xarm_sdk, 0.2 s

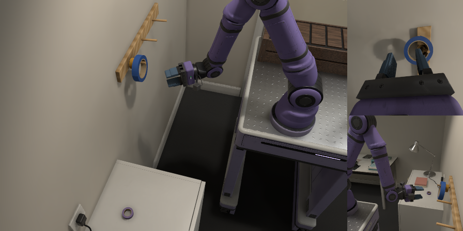R 297 -612 1132, 48 -87 -13, 10 -9 99, 47. Camera 1195 -326 2064, -60 -18 -78, -27 96 -1
arm.set_servo_cartesian([297.0, -612.2, 1131.8, 97.4, 2.5, 29.2])
arm.set_gripper_position(423)

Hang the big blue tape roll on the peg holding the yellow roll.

finish()
